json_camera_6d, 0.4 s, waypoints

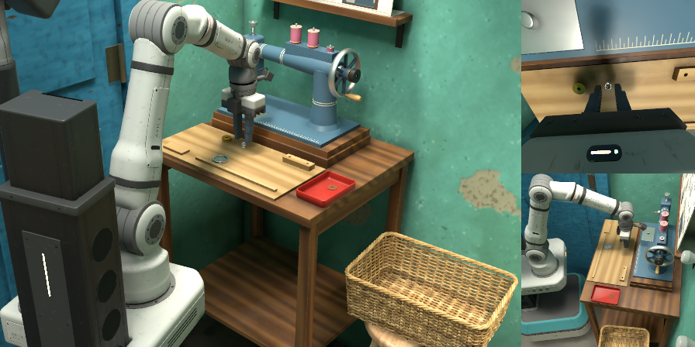R -45 -99 1813, -1 88 47, 76 31 -57, 24. Base. Camera 793, 1 -89 -46
{"arm": {"position": [-0.045, -0.099, 1.813], "rotation": [0.645, -0.353, 0.678, 0.764, 0.308, -0.567], "gripper": 0.024}, "base": [0.000, 0.000, 0.000]}

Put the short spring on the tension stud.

{"arm": {"position": [-0.044, -0.083, 1.823], "rotation": [0.645, -0.354, 0.678, 0.764, 0.308, -0.566], "gripper": 0.024}, "base": [0.000, 0.000, 0.000]}
